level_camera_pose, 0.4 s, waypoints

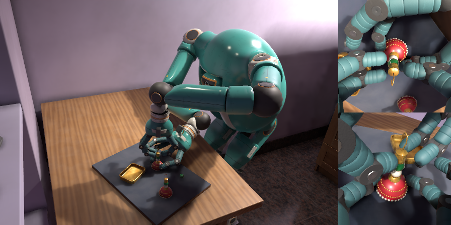R -15 627 765, -68 33 -66, -73 -22 64, 47, tips 0 -25 145, 12 57 147, -12 21 148. L -15 602 768, -1 100 0, 100 1 -4, 18, tips 0 18 129, 12 -17 131, -12 -17 130. Base. Camera 663, 2 49 87, 100 -4 0
R496657441432533434427478564047t500500500i500500500m500500500 L496651442499600500600501496018t500500500i500500500m500500500 B500500500

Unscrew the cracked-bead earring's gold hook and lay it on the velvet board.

R496657441432533434427478564044t500501499m500497499 L496651442499600500600501495012t500496500i500504500m500504500
